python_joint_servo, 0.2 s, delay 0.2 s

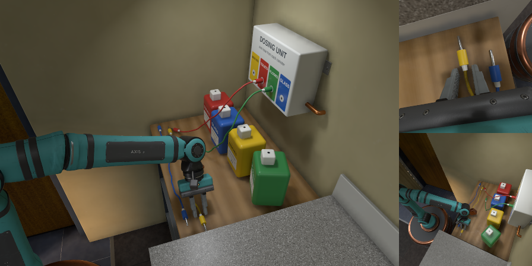R joints 2 2 111 -28 76 -67, 625 -119 856, -13 -46 -88, -96 26 0, 26. Camera 340 -596 1630, 41 67 -61, 84 -53 -2
arm.servo_j([0.030, 0.041, 1.940, -0.494, 1.319, -1.170])
arm.gripper.move(0.026)

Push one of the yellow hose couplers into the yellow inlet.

arm.servo_j([0.024, 0.026, 1.927, -0.496, 1.333, -1.189])
arm.gripper.move(0.000)
